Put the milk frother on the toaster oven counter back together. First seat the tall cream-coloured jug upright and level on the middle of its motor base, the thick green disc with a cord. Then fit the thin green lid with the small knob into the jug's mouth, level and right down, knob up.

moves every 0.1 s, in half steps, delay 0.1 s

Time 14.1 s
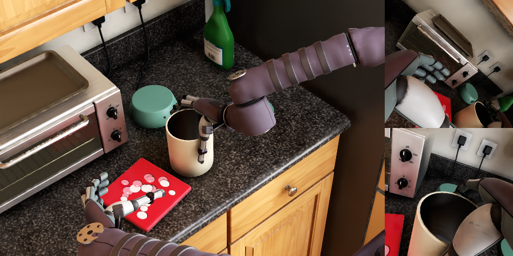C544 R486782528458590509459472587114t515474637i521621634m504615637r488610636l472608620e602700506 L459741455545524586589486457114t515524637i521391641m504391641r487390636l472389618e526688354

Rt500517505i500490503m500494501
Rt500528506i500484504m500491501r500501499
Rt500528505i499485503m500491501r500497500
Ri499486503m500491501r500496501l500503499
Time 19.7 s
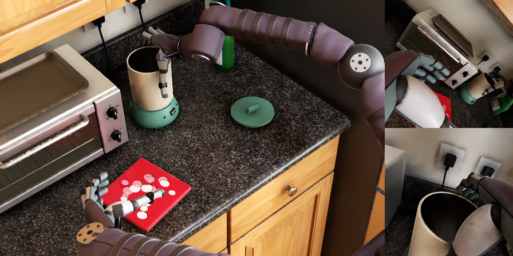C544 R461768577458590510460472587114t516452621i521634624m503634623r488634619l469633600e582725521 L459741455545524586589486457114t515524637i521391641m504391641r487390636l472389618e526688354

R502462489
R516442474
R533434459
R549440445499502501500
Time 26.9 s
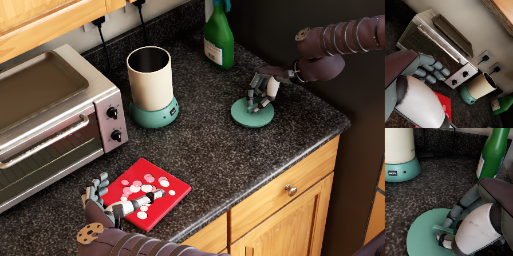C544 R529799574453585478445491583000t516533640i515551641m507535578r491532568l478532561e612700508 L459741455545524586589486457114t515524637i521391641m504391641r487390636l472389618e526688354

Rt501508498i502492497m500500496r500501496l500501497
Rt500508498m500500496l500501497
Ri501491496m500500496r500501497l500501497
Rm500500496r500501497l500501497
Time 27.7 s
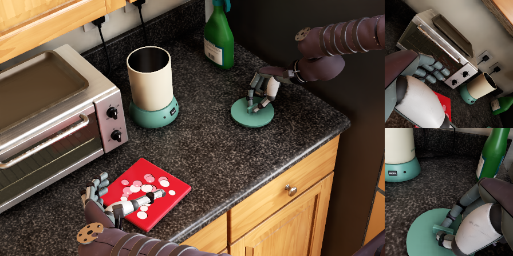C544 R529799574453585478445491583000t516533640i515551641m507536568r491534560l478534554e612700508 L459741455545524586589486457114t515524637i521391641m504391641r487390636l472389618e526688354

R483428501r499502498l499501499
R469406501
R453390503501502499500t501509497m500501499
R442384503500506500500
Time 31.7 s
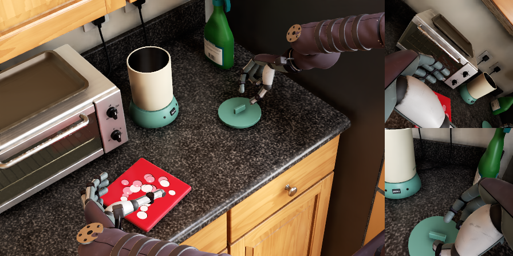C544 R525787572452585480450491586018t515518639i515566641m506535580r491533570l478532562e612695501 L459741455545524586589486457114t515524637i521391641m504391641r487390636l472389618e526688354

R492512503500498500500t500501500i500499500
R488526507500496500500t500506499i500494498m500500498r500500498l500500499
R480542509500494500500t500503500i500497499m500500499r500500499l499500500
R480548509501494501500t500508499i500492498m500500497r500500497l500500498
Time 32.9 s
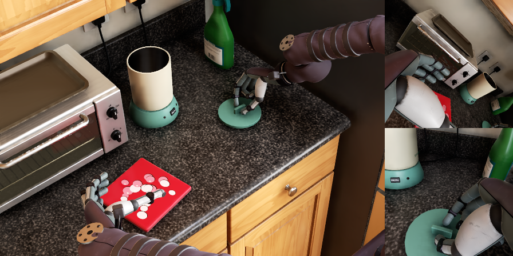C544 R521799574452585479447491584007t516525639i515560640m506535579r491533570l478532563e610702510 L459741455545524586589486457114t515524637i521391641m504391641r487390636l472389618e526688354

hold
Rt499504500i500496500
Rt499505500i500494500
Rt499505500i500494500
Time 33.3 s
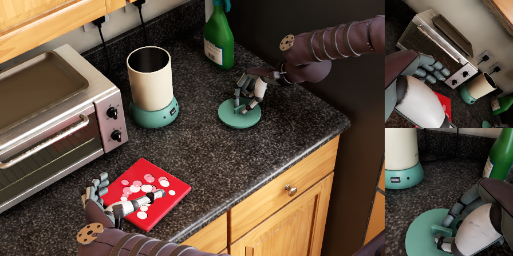C544 R521799574452585479447491584002t516528640i515558641m506535579r491533570l478532563e610702510 L459741455545524586589486457114t515524637i521391641m504391641r487390636l472389618e526688354

hold
Rt499504500i500494500
Rt498499500i500496500
Rt499507498i501492497m500500499r500500499l500500499
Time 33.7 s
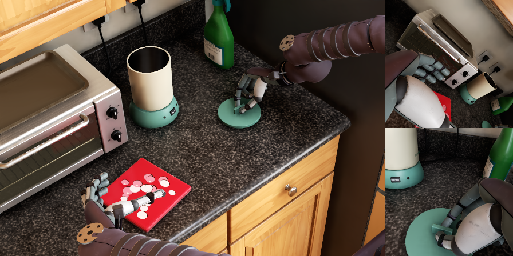C544 R521799574452585479447491584000t516532640i515552642m507535579r491533570l478532563e610702510 L459741455545524586589486457114t515524637i521391641m504391641r487390636l472389618e526688354

Rt500514495i503485492m500500496r500500496l500500497
Rt501521493i504481490
Rt500517494i502484492m500500496r500500496l500501497
Rt499510497i500490495m500500496r500501496l500501497
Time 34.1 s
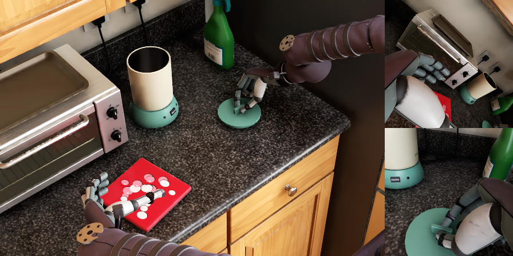C544 R521800574452585479447491584000t517534639i518551641m507535576r491533566l478532560e610702510 L459741455545524586589486457114t515524637i521391641m504391641r487390636l472389618e526688354

Rt499507498i499492496m500500496l500501497
Rt500508498i502490496m500500496r500501497l500501497
Rt501507498i502491496m500500496r500501497l500501497
R497498500t500507498m500500496r500501497l500501497
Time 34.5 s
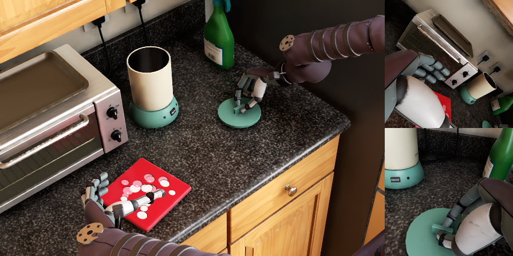C544 R521799574452585479447491584000t516534639i515552641m507535571r491534563l478533557e610702510 L459741455545524586589486457114t515524637i521391641m504391641r487390636l472389618e526688354

R497482500m500501497r500501497l500501497
R496462499m500501498r500501497
R484434499
R473414502i501492497m500502498r499502499l499501499
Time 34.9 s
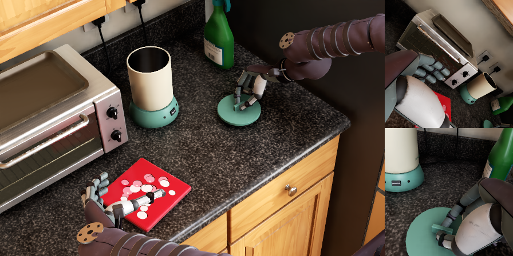C544 R521797574452585479447491584000t516533639i515551640m507536567r491535559l477534553e610701509 L459741455545524586589486457114t515524637i521391641m504391641r487390636l472389618e526688354

R458396504
R449390504500502497500
R445386503500508497500
R443386502501514499500
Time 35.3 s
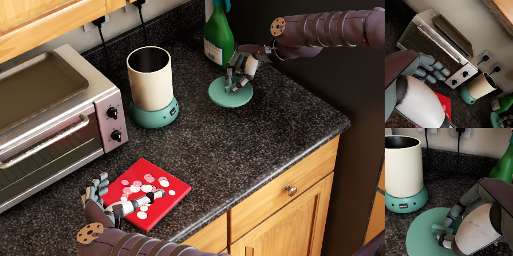C544 R514778575452585479447491584000t516533639i515552640m507538565r490537558l477535552e605696501 L459741455545524586589486457114t515524637i521391641m504391641r487390636l472389618e526688354

R438388502500518500500
R432392502500520500500t501508498
R421402502500522500500
R411410504503524500500
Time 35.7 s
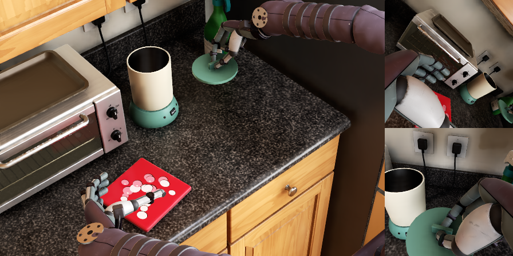C544 R505761575451586483455492589000t516533639i515552640m507538565r490537558l476535552e597692492 L459741455545524586589486457114t515524637i521391641m504391641r487390636l472389618e526688354

R398428506501526499500t501509497i501490496
R388444508501526499500t501511496i501489495
R379468509501526499500t501513496i502487494
R376488510503526500500t501514495i502485493
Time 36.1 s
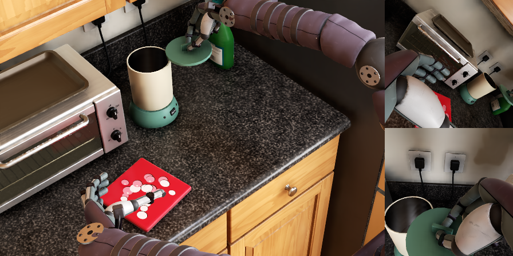C544 R486746577450586492470491595000t516534639i515551640m507538565r490537558l476535552e581694485 L459741455545524586589486457114t515524637i521391641m504391641r487390636l472389618e526688354

R380508511501524501500t501516495i503483493
R393520509501522501500t501518494i503482492
R420530507501516501500
R446532505500510500500
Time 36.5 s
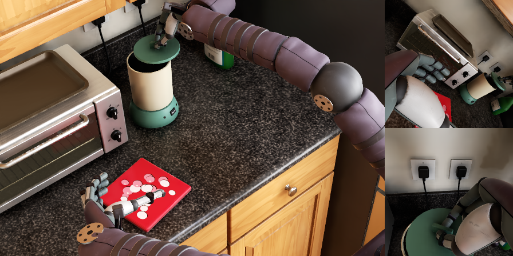C544 R466747579449586500484491598000t516534639i515551640m507538565r490537558l476535552e560707484 L459741455545524586589486457114t515524637i521391641m504391641r487390636l472389618e526688354

R473522502t501515495i503484493
R489510500500502500500t501509498i502490496r500500499
R496502499t501507498i502492497
hold
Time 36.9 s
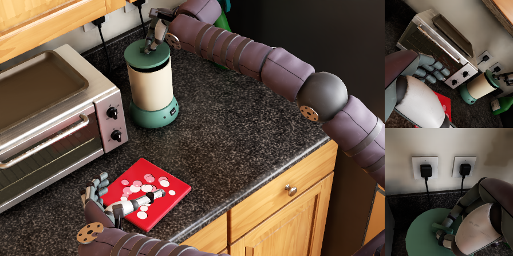C544 R461751580449586501487491599000t517533639i515551640m507538565r490537557l476535552e554713484 L459741455545524586589486457114t515524637i521391641m504391641r487390636l472389618e526688354

Rt500508498
R499502499
R499506499
R499512499500500497500
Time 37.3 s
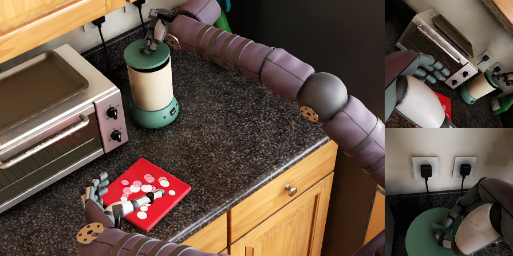C544 R461751580449586501487491599000t517533639i515551641m507538565r490537557l476535552e554713484 L459741455545524586589486457114t515524637i521391641m504391641r487390636l472389618e526688354

R499518499
R499520499
R499520499
R499520499
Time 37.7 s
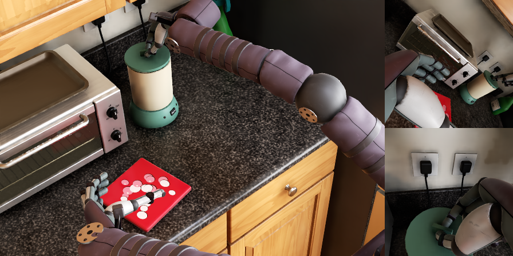C544 R461754580450587501487491599000t517533639i515551641m507538565r490537557l476535552e553714484 L459741455545524586589486457114t515524637i521391641m504391641r487390636l472389618e526688354

R497524497
R497532497t500510497i501490496
R496540499t500511497i502487495
R496546499t499512496i502485493
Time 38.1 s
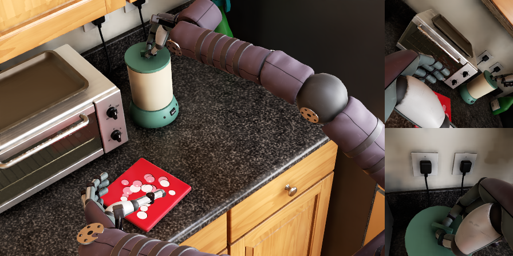C544 R461754580449586502487490599000t518534639i515552641m507538565r490537557l476535552e554713483 L459741455545524586589486457114t515524637i521391641m504391641r487390636l472389618e526688354

R496554499t499514495i503483492
R494558500t498516495i502481492
R494558500t498517495i502480492
hold
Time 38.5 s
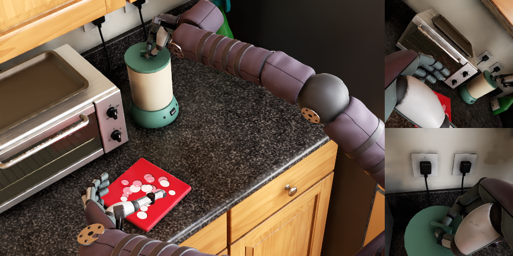C544 R461755580448585503487488598000t519535638i516552640m507538565r490537557l476535552e554712483 L459741455545524586589486457114t515524637i521391641m504391641r487390636l472389618e526688354

hold
R494544500
R494530500
R494514500
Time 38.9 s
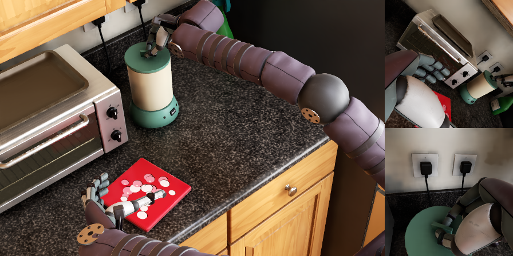C544 R461755580448585503487489598000t519535638i516552640m507538565r490537557l476535552e554713483 L459741455545524586589486457114t515524637i521391641m504391641r487390636l472389618e526688354

R494498500
R496486499
R496478499
R497478497t500515495i502484493
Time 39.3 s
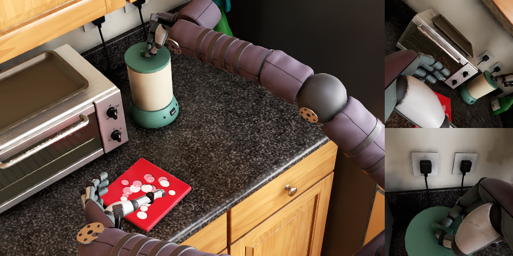C544 R461754580450587501487491599000t517534639i515551641m507538565r490537557l476535552e554714484 L459741455545524586589486457114t515524637i521391641m504391641r487390636l472389618e526688354

R499486499t500510497i501490496
Rt500508498i502492497
hold
Ri502491496
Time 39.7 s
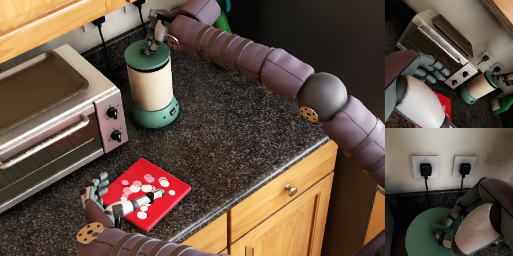C544 R461751580450587501487491599000t517534639i515551641m507538565r490537557l476535552e554713484 L459741455545524586589486457114t515524637i521391641m504391641r487390636l472389618e526688354

hold
R499504499500500497500
R500506500498500496500
R499512501
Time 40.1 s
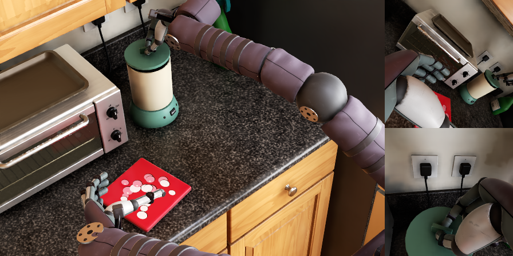C544 R461751580451587501487491599000t517533640i516551641m507538565r490537557l476535552e554713484 L459741455545524586589486457114t515524637i521391641m504391641r487390636l472389618e526688354

R499516501
R499520499
R499522499
R499522499
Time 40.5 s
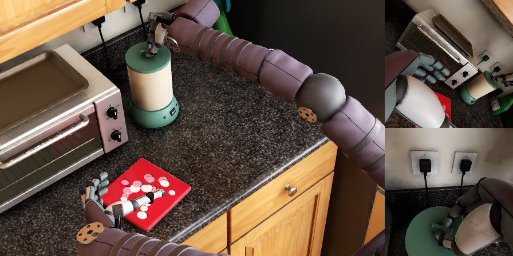C544 R461754580452588501487492599000t517533640i516551641m507538565r490537557l476535552e553714485 L459741455545524586589486457114t515524637i521391641m504391641r487390636l472389618e526688354

R499530499t501510497i501490496
R496538499t500512496i501488495
R496544499t500514495i501486494
R496552499t499515495i502484493
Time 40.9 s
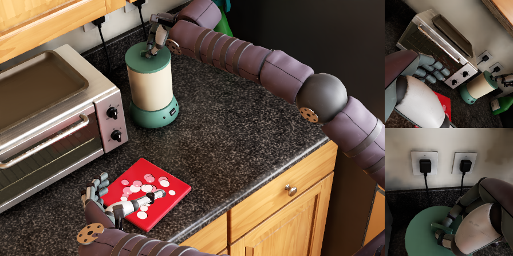C544 R461754580451587501487491599000t518534639i516551640m507538565r490537557l476535552e554713484 L459741455545524586589486457114t515524637i521391641m504391641r487390636l472389618e526688354

R497556500t499517494i503482492
R497558500t499518494i503481492
hold
Ri502482492
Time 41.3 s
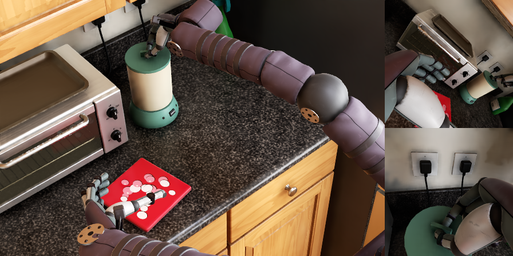C544 R461755580449586502486489599000t519534639i516551639m507538565r490537557l476535552e554713484 L459741455545524586589486457114t515524637i521391641m504391641r487390636l472389618e526688354

hold
hold
R496564502
R494572500
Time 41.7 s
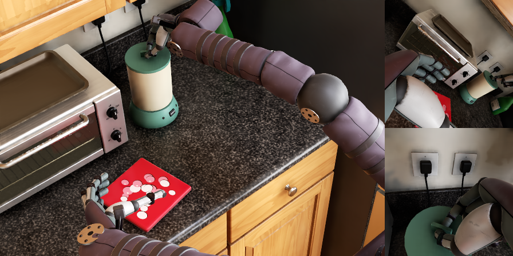C544 R461755580449586502486489598000t519534639i516551639m507538565r490537557l476535552e554713484 L459741455545524586589486457114t515524637i521391641m504391641r487390636l472389618e526688354

R494580500
R494586500
R496586502
hold
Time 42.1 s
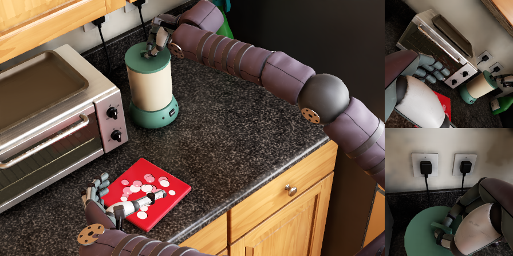C544 R461755580448585503486488598000t520534638i516550639m507538565r490537557l476535552e554713484 L459741454545524586589487457114t515524637i521391641m504391641r487390636l472389618e526688355

hold
R494504503500500500500 L494504503
hold
hold
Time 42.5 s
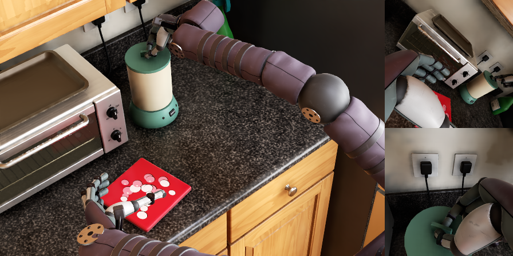C544 R461755580448585503486488598000t520534639i516550639m507538565r490537557l476535552e554713484 L459742455545524586589486457114t515524637i521391641m504391641r487390636l472389618e526688355

hold
hold
L497502500
R499500501
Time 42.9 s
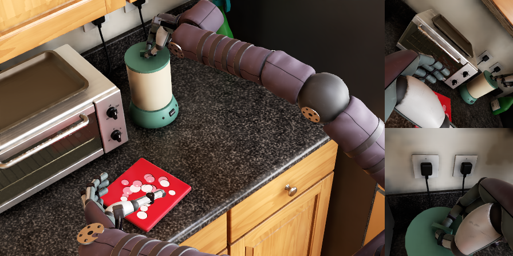C544 R461754580447585503486488598000t519534639i515550640m507538565r490537557l476535552e554712483 L459741455545524586589486457114t515524637i521391641m504391641r487390636l472389618e526688354

R499494501t499518494
R499488501
R499486499t500512497i502487495
R497486497t500514496i502485494
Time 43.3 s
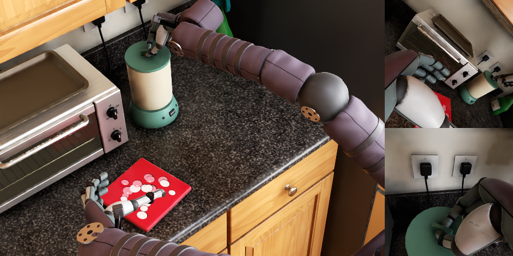C544 R461754581448585503486488598000t517534639i515551640m507538565r490537557l476535552e554712483 L459742455545524586589486457114t515524637i521391641m504391641r487390636l472389618e526688354

Rt500508498i502490496
Ri501491496
hold
Rt500508498
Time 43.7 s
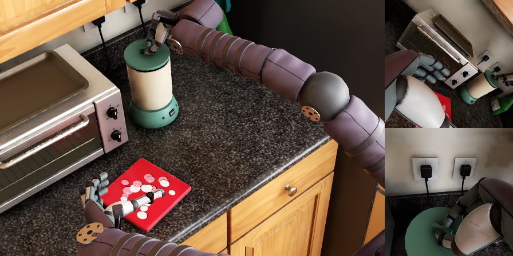C544 R461752581448585503486488598000t518533639i515551640m507538565r490537557l476535552e554712483 L459742455545524586589486457114t515524637i521391641m504391641r487390636l472389618e526688354

hold
hold
hold
R500502497
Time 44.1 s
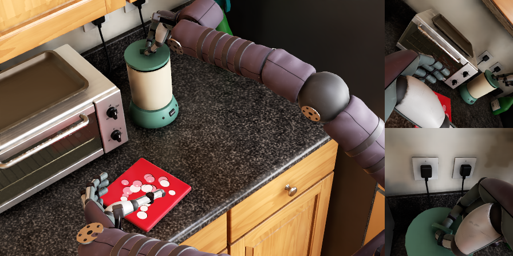C544 R461752581448585503486488598000t518533640i515551640m507538565r490537557l476535552e554712483 L459742455545524586589486457114t515524637i521391641m504391641r487390636l472389618e526688354

hold
hold
hold
R496500499497500497500
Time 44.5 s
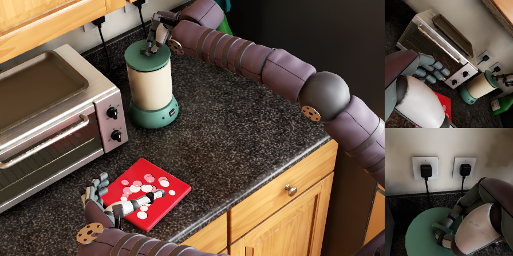C544 R461752580448585503486488598000t518533640i515551640m507538565r490537557l476535552e555712483 L459742455545524586589486457114t515524637i521391641m504391641r487390636l472389618e526688354

R496500499496500496500
R496502499494500495500
R496504499494500495500
R496508499494500495500
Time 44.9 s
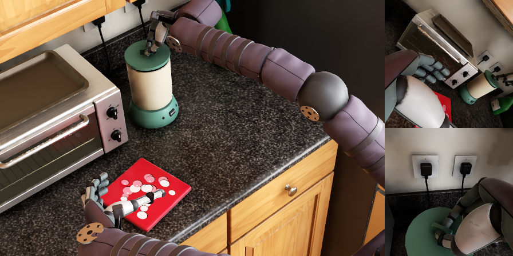C544 R461752580450586501486491599000t518533640i515551640m507538565r490537557l476535552e554713484 L459742455545524586589486457114t515524637i521391641m504391641r487390636l472389618e526688354

R497512500
R500516500
R499516499
R497522497t500509497
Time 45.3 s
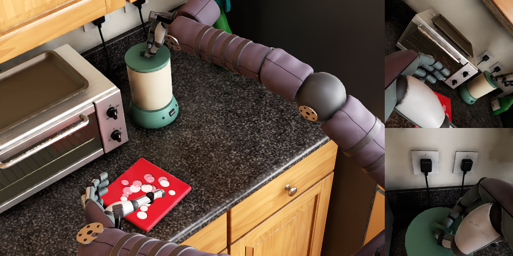C544 R461754580451587499486493599000t518533639i515551640m507538565r490537557l476535552e554714486 L459742455545524586589486457114t515524637i521391641m504391641r487390636l472389618e526688354

R497530497500500500500t500511497i502488495
R497536497t500513496i502486494
R496542499t500514495i503485493
R496546499t500516495i503483493
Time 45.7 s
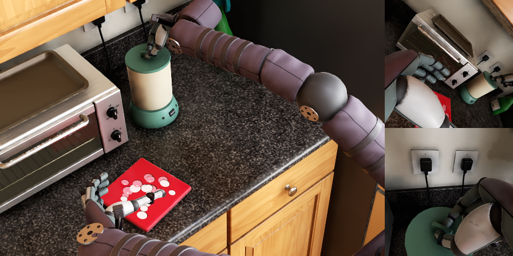C544 R461755580450587500486492599000t519534639i515551640m507538565r490537557l476535552e554714485 L459742455545524586589486457114t515524637i521391641m504391641r487390636l472389618e526688354

R496550499t498518494i504482492
R496550499i503482492
hold
hold
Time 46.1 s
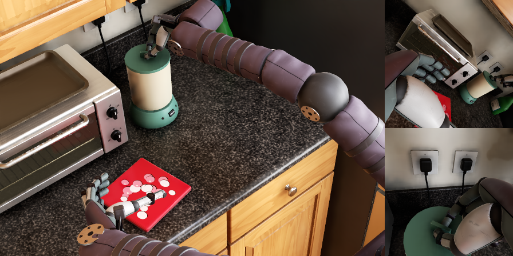C544 R461756580449586501486491599000t521534639i517550639m507538565r490537557l476535552e554713485 L459741455545524586589486457114t515524637i521391641m504391641r487390636l472389618e526688354

hold
hold
R496538499
R496524499
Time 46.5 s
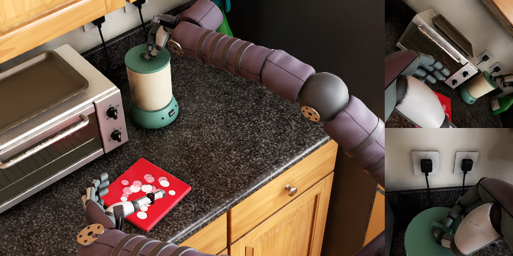C544 R461756580449586501486491599000t520534639i516550639m507538565r490537557l476535552e554713485 L459742455545524586589486457114t515524637i521391641m504391641r487390636l472389618e526688354

R494512500
R496500499t498513496i502486495
R496500499t500505499i501495499
R496500499t501499500i500501500
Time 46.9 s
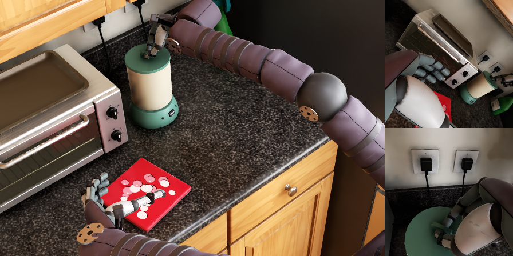C544 R461755580450587499486492599000t519534639i515551640m507538565r490537557l476535552e554714485 L459742455545524586589486457114t515524637i521391641m504391641r487390636l472389618e526688354

Rt501497500i500503500
Rt501496499i500505499
Rt498491500i500509500m500498506r500498505l501498504
R499500499t496492500m500499507r500498506l501498505
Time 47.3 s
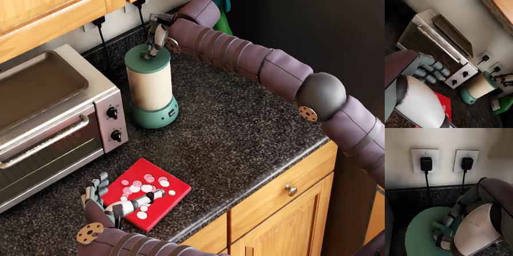C544 R461755580451587499486493599000t520531639i515554640m507538565r490537557l476535552e554714486 L459742455545524586589486457114t515524637i521391641m504391641r487390636l472389618e526688354

Ri500505501m500500509r501498506l501498505
R499500499t495495501i500502501m500500508r501499507l500499506
R500488497t496495501m500499506r501498506l500498505
R504470496t496491501i500505500m500499505r500498505l500499504
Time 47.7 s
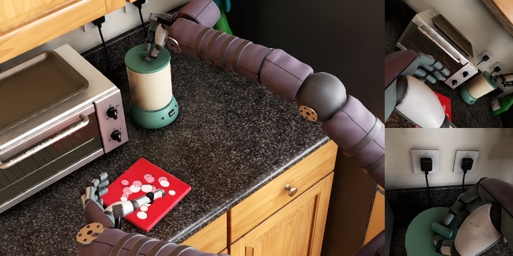C544 R461755580451587499486493599011t517523639i515562641m507536576r491534566l478533560e554714486 L459742455545524586589486457114t515524637i521391641m504391641r487390636l472389618e526688354

R512450487t497492500i500504500r500498503
R523438475t500496500i500505500
R547448456t501493500i500509500r500500501
R569464441t502497500i500506500
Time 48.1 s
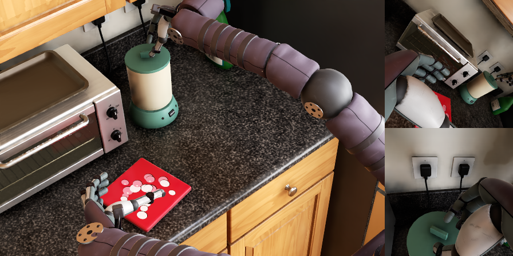C544 R464746578451587499486493599021t514515640i515567641m507535580r491532570l478532562e556711484 L459742455545524586589486457114t515524637i521391641m504391641r487390636l472389618e526688354

R584478428t501487500i500514500
R587482425t501496500i500504500
R578486431t500486500i500514500
R567488440t500495500i500505500
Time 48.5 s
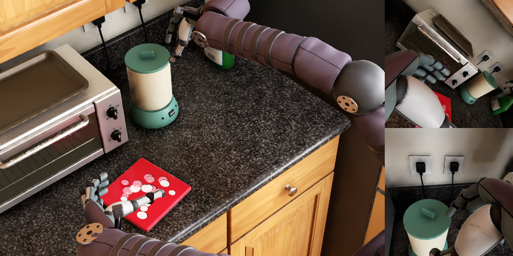C544 R476742567450587500486493599036t515505640i515578641m507535580r491532570l478532562e568696471 L459742455545524586589486457114t515524637i521391641m504391641r487390636l472389618e526688354

R550492456t500488500i500511500
R534494469
R518498484
hold
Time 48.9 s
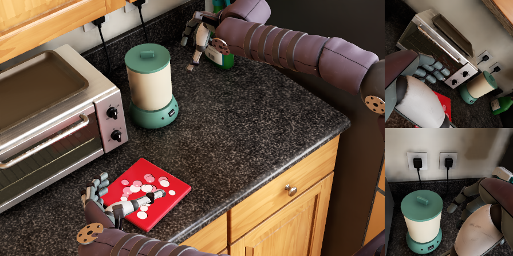C544 R487740558451587500486493599054t515494640i515589641m507535580r491532570l478532562e578689462 L459742455545524586589486457114t515524637i521391641m504391641r487390636l472389618e526688354

Ri500501500
hold
hold
hold
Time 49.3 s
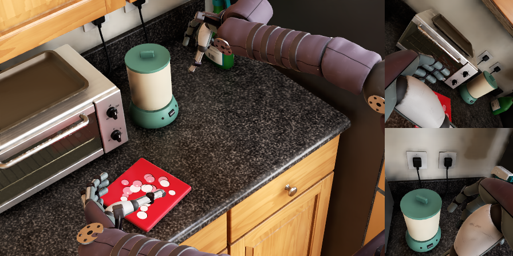C544 R488740558451587499486493599055t515493640i515590641m507535580r491532570l478532562e579688462 L459742455545524586589486457114t515524637i521391641m504391641r487390636l472389618e526688354

hold
hold
hold
hold
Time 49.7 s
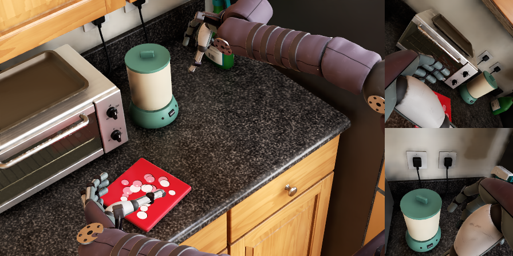C544 R488740558451587499486493599055t515493640i515590641m507535580r491532570l478532562e579688462 L459742455545524586589486457114t515524637i521391641m504391641r487390636l472389618e526688354

hold
hold
hold
hold
